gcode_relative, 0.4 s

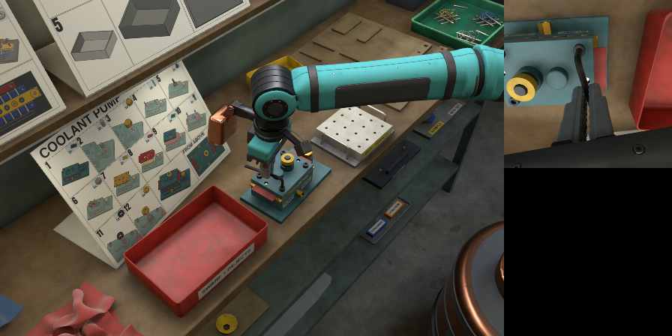R 778 366 109, 6 -3 -100, 5 100 -3, 5. Camera 455 1112 961, 30 -63 -72, -90 -43 -1

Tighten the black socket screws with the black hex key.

G91 G1 X0.1 Y0.5 Z0.2 A0.2 B0.0 C0.7 S0.0
